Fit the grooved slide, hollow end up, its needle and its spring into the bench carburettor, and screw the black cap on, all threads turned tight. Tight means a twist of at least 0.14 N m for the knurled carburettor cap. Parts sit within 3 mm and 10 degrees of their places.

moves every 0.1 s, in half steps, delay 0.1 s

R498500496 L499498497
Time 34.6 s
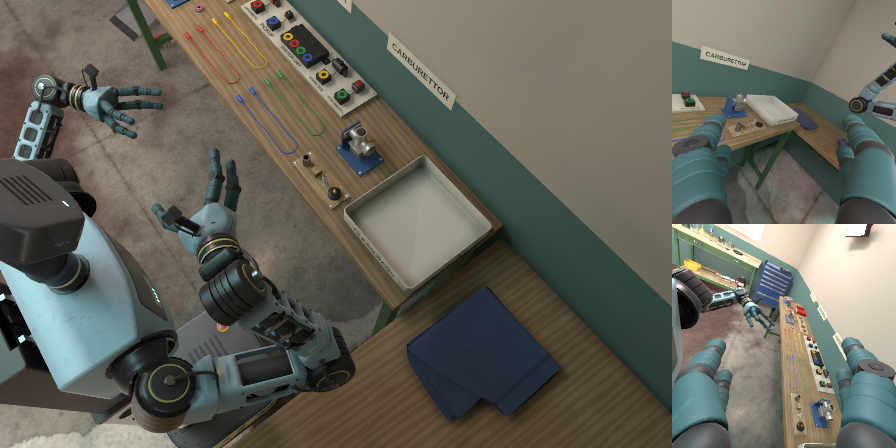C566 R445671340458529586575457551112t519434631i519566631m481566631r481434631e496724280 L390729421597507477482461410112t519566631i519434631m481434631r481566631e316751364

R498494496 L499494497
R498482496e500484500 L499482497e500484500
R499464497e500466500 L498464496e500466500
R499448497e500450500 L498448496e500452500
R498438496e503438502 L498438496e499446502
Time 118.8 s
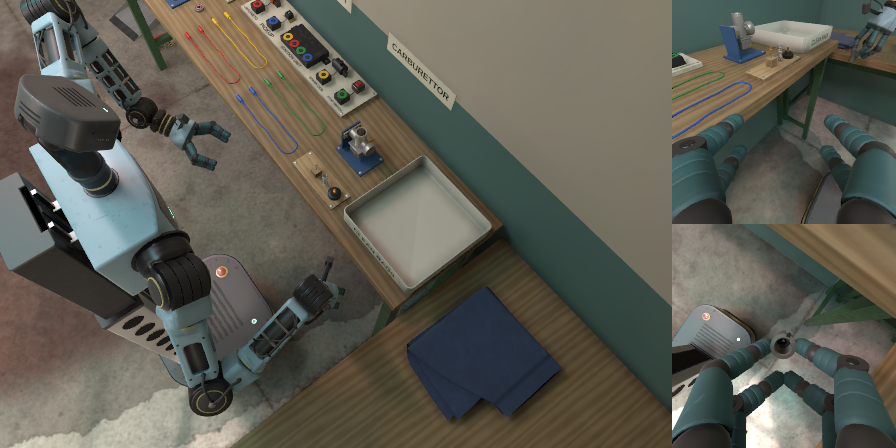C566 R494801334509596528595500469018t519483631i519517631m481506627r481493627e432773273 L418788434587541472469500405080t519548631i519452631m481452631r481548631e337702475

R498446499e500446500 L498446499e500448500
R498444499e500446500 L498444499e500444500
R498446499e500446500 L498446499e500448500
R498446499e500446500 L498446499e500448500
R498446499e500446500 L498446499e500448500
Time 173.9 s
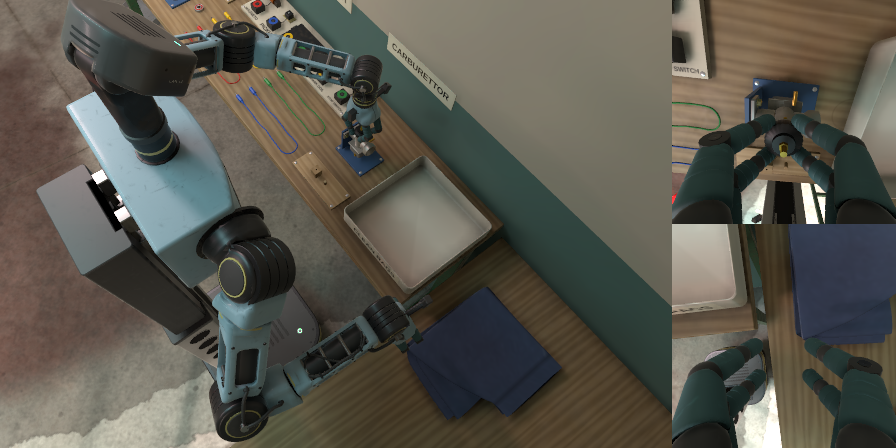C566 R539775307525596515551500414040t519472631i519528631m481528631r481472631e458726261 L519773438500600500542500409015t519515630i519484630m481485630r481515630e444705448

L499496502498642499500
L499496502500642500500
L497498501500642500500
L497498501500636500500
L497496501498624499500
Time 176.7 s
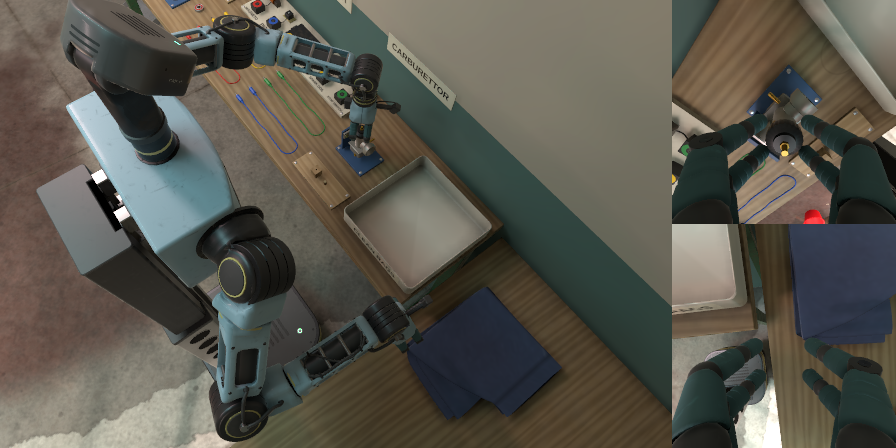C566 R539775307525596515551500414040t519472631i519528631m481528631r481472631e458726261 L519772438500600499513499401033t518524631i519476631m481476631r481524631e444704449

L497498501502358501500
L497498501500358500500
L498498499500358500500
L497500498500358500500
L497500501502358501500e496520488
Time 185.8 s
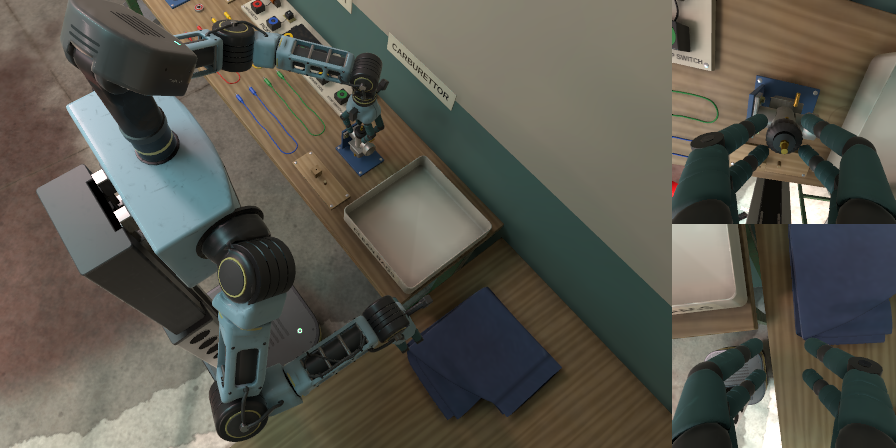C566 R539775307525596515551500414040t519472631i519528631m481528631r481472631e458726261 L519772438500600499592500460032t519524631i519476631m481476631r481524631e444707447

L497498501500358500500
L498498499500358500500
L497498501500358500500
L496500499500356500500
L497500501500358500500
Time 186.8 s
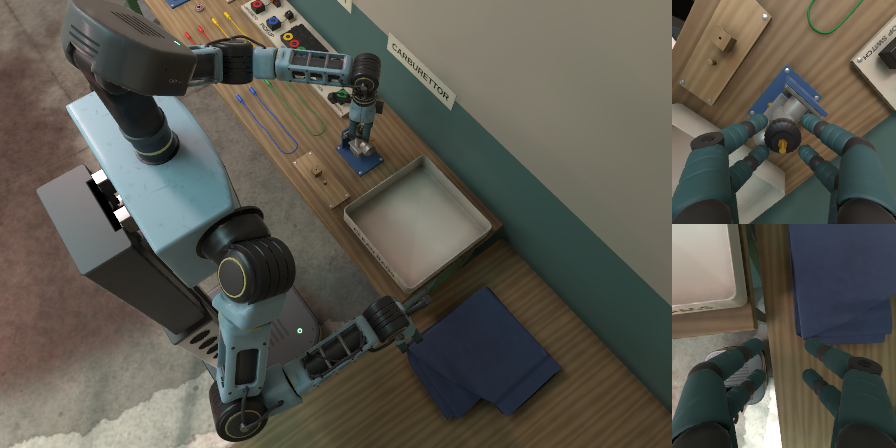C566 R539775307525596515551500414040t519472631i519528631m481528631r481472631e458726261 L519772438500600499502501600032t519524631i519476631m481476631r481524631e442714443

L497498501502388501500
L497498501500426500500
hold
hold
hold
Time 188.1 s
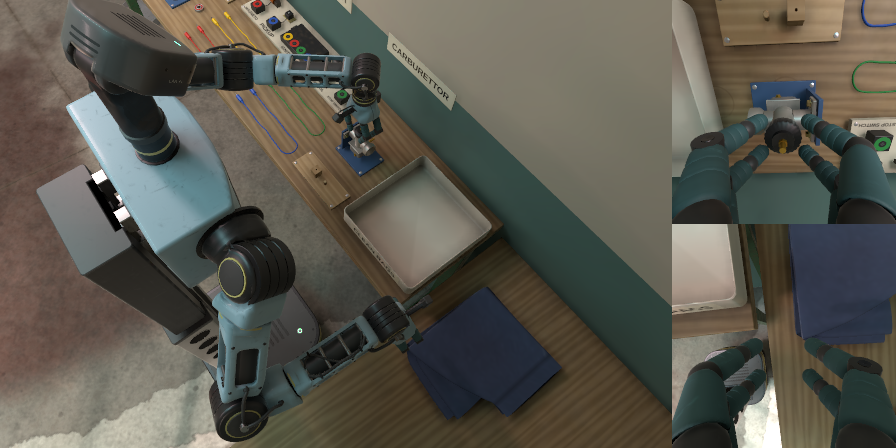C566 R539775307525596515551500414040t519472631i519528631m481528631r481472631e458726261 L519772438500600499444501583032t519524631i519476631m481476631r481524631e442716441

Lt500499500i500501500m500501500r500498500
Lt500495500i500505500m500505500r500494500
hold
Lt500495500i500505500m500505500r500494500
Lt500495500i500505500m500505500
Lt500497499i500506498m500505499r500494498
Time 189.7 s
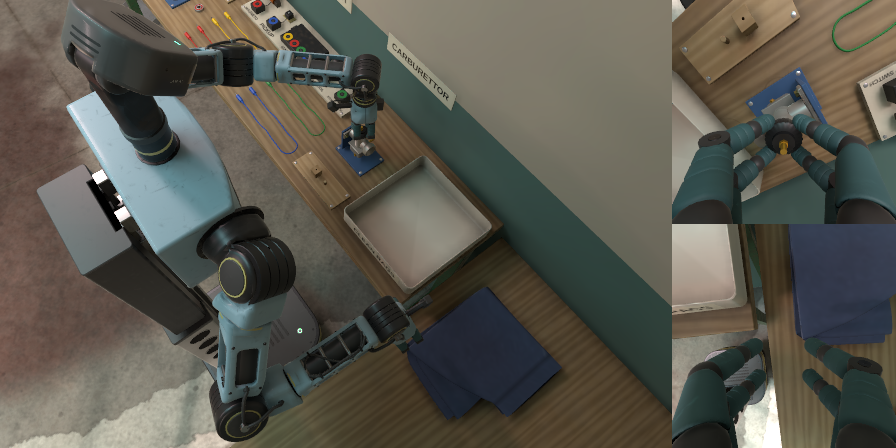C566 R539775307525596515551500414040t519472631i519528631m481528631r481472631e458726261 L519772438500600500512500599016t519516630i519483630m481484630r481515630e443713444

L497496501500638500500
L497498501498640499500
L496498502498640499500i500517493
L496498502500640500500
L496496502501638498500e501490506
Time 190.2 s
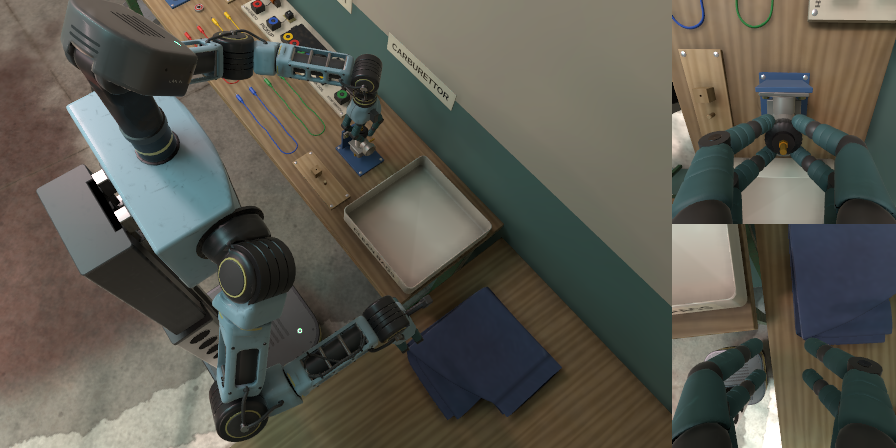C566 R539775307525596515551500414040t519472631i519528631m481528631r481472631e458726261 L519772438500600499594501533016t519515630i519484630m481484630r481515630e444709446

L496496502501638498500
L496498502498640499500
L496498502500640500500
L496498502500640500500
L498498503501640498500
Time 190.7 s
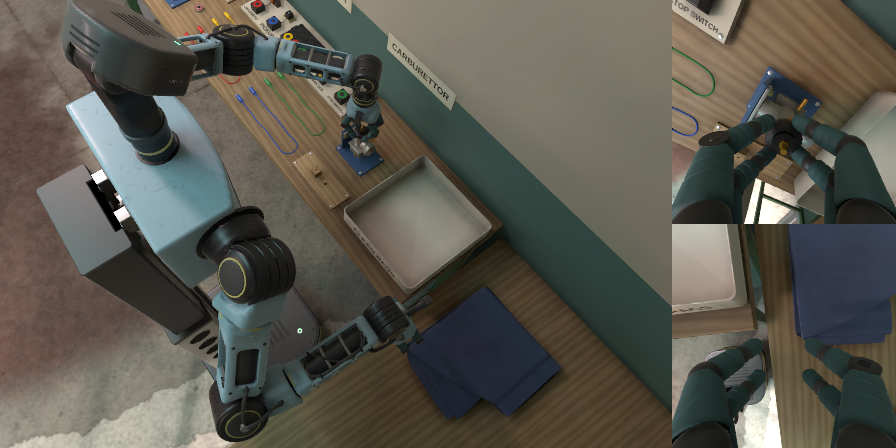C566 R539775307525596515551500414040t519472631i519528631m481528631r481472631e458726261 L519772438500600500578500438016t519515630i519484630m481485630r481515631e444706447

L498498503498640499500
L498498503498638499500
L498496503498638499500
L499496502500632500500
L499498502501622498500
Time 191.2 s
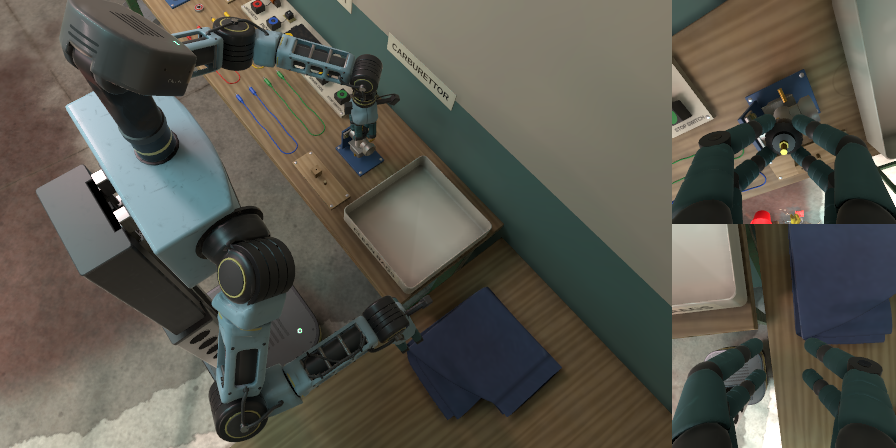C566 R539775307525596515551500414040t519472631i519528631m481528631r481472631e458726261 L519772438500600500490500401015t519515630i519484630m481485630r481515631e445703449

L499498502500608500500t500492497i500516494m500514494r500484493
L499498502498596499500
L499498502498582499500
L497496501498570499500
L497496501500558500500
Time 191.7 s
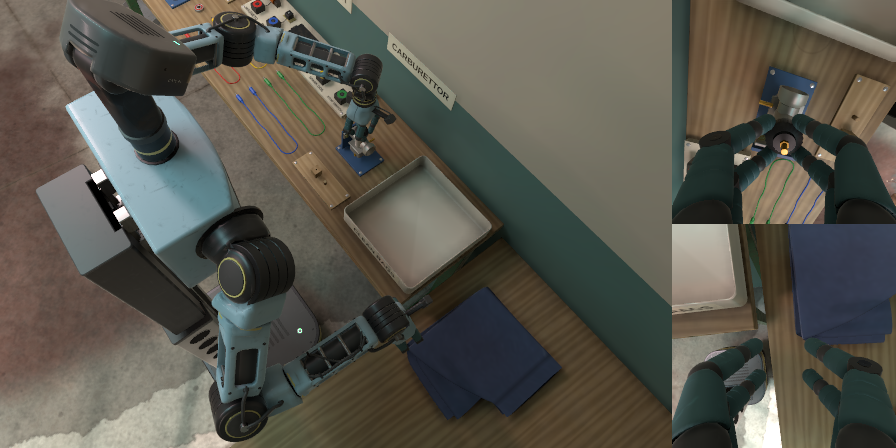C566 R539775307525596515551500414040t519472631i519528631m481528631r481472631e458726261 L519772438500600499433499426016t520515630i519484630m481486630r481516631e445701449

L497498501500546500500i500516493m500512494r500482492
L497498501500532500500
L497498501501520498500
hold
L498496499500504500500
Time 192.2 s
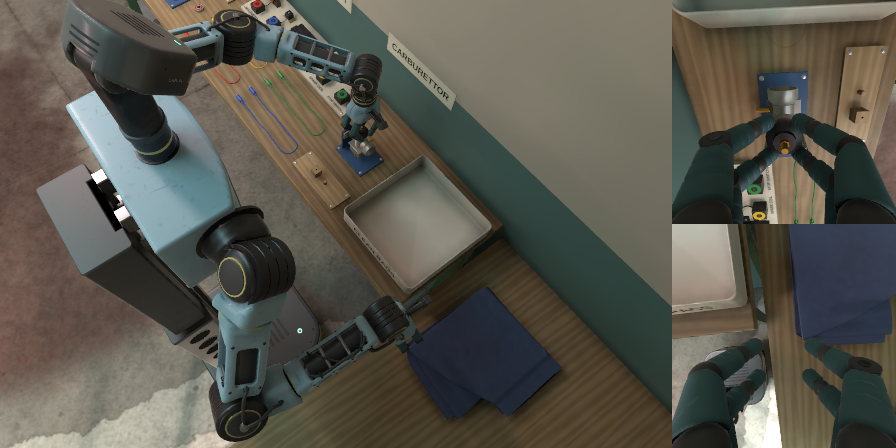C566 R539775307525596515551500414040t519472631i519528631m481528631r481472631e458726261 L519772438500600500416500446015t520515630i519484631m481487629r481516631e445701450

Lt498492497i500517493m500512495
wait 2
Lt499494497i500512495m500509496r500487495
Lt500498499i500504499m500503499r500496499
Lt500501500i500499500m500499500r500501500
Lt500503500i500497500m500497500r500503500
Lt499506501i500495500m500495500r500506500
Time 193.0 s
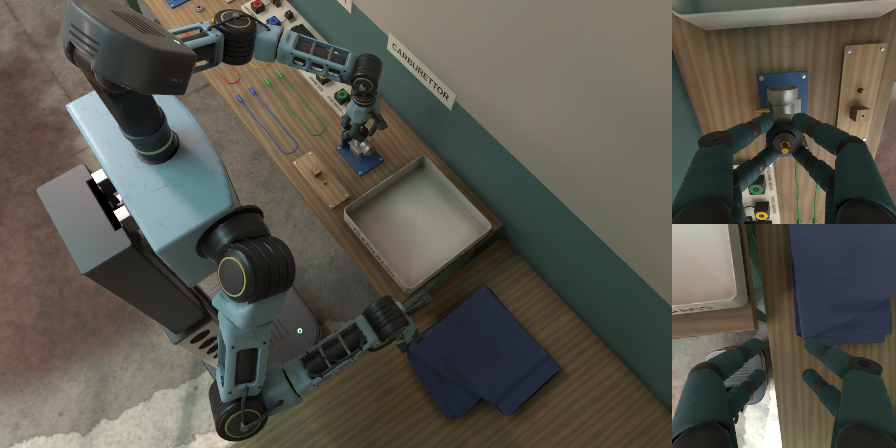C566 R539775307525596515551500414040t519472631i519528631m481528631r481472631e458726261 L519772438500600499416499446019t521517630i519481631m481485629r481518631e445701449

Lt499515501i500486500m500484501r500515500
Lt499517501i500489500m500481501r500514500
Lt498510500m500485501r500508500
Lt499502500m500495501
hold
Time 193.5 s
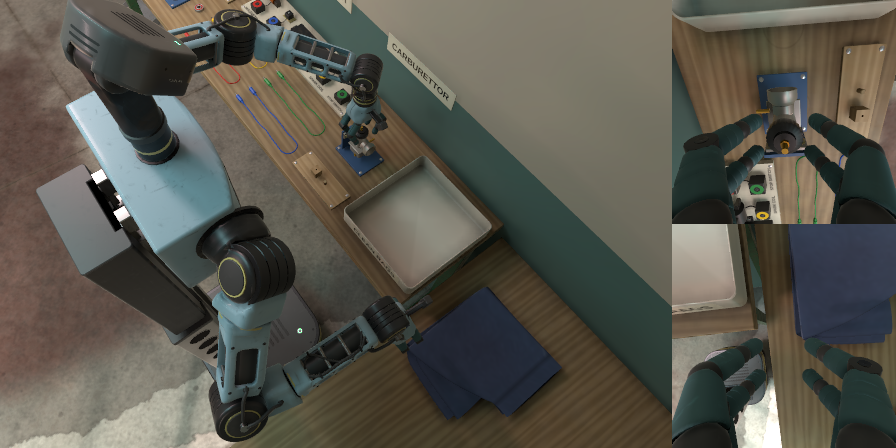C566 R539775307525596515551500414040t519472631i519528631m481528631r481472631e458726261 L519772438500600499415499447047t519533631i519470631m481468631r481531631e445700449

L496496502m500502500
L497482501
L496464499
L494444498501498498500
L485430497502492494500e478482529
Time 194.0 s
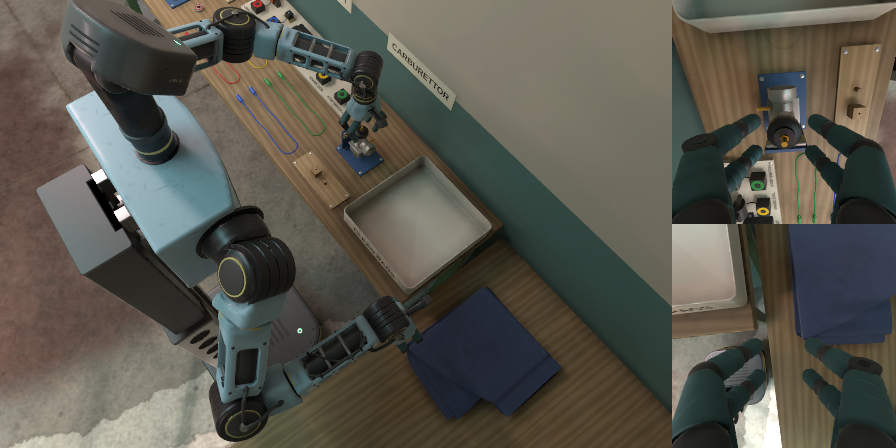C566 R539775307525596515551500414040t519472631i519528631m481528631r481472631e458726261 L519766438500600500416500446046t519531631i519469631m481469631r481531631e445699451

L462424492503478485500e449486548
L441424485504464476500
L419428477504452469500
L408434475502448465500
L413444476499450466500
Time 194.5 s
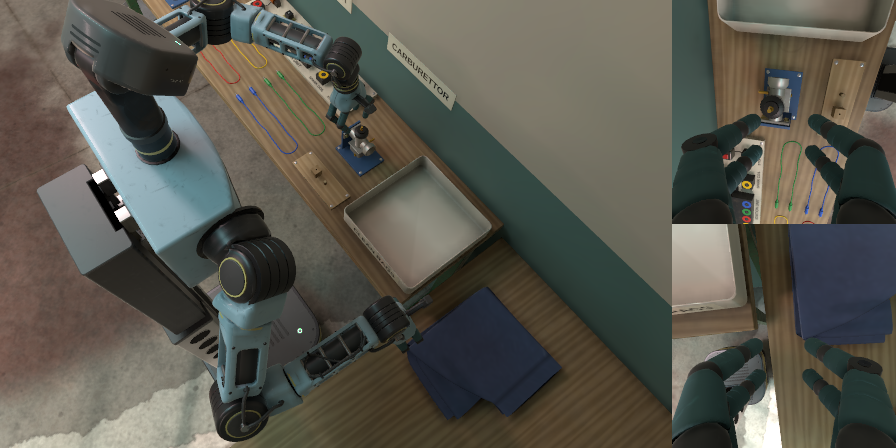C566 R539775307525596515551500414040t519472631i519528631m481528631r481472631e458726261 L508752435517598505432515428046t519531631i519469631m481469631r481531631e429696463

L425454479498456470500
L445466482498466477500
L463476487497476483500
L478488493
hold
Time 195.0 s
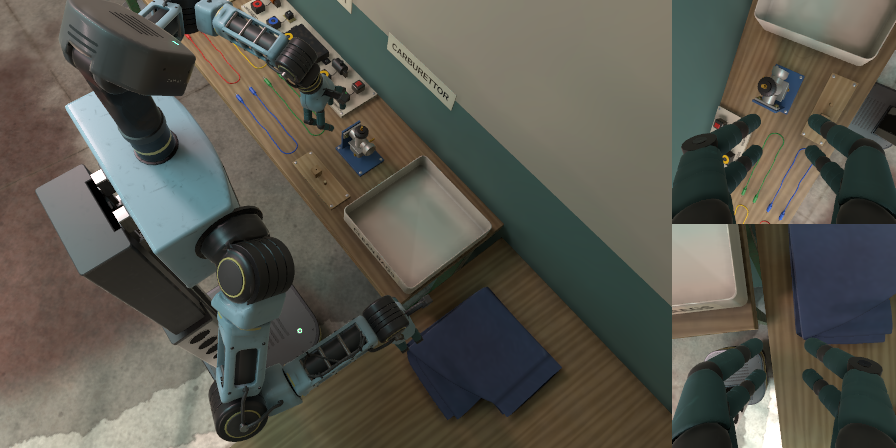C566 R539775307525596515551500414040t519472631i519528631m481528631r481472631e458726261 L497745432531594509454524414046t519531631i519469631m481469631r481531631e415695467

hold
hold
hold
L498498499
hold
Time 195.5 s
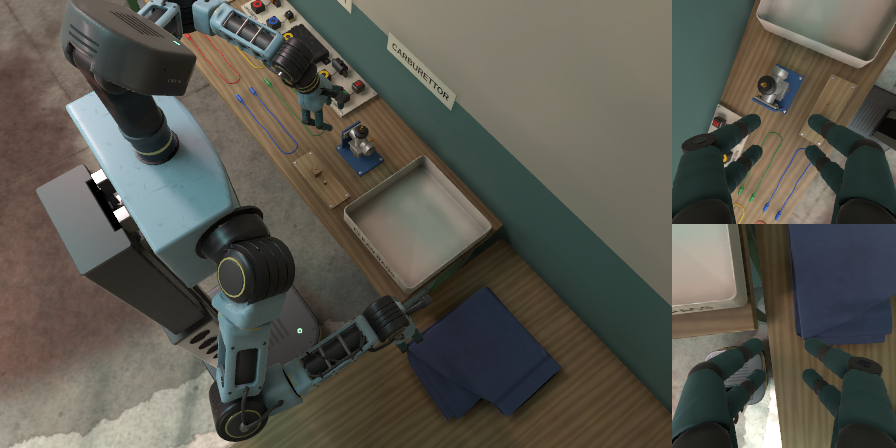C566 R539775307525596515551500414040t519472631i519528631m481528631r481472631e458726261 L497745432532594509455523414046t519531631i519469631m481469631r481531631e415695467

hold
hold
hold
hold
hold
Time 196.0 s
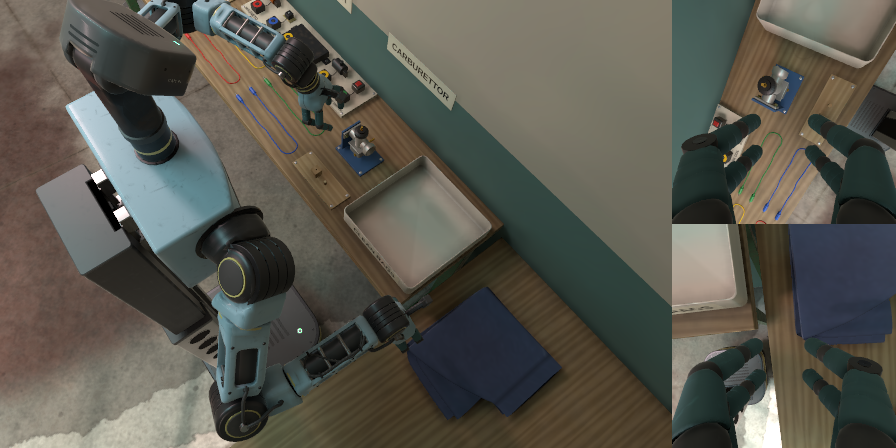C566 R539775307525596515551500414040t519472631i519528631m481528631r481472631e458726261 L497745432531594509455523414046t519531631i519469631m481469631r481531631e415695467

done
